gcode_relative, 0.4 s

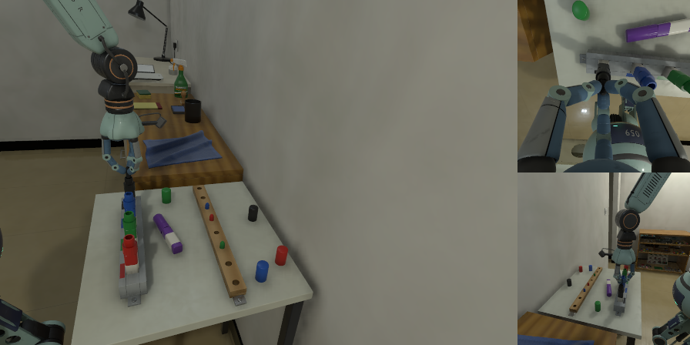R 339 122 147, 2 0 -100, -40 -92 -1, 6, tips 0 -12 145, 9 5 146, -9 5 146. Base. Camera 375 -611 519, 36 81 -46, 93 -35 11

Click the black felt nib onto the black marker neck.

G91 G1 X-0.4 Y-0.2 Z-4.9 A0.0 B0.0 C0.0 S0.0
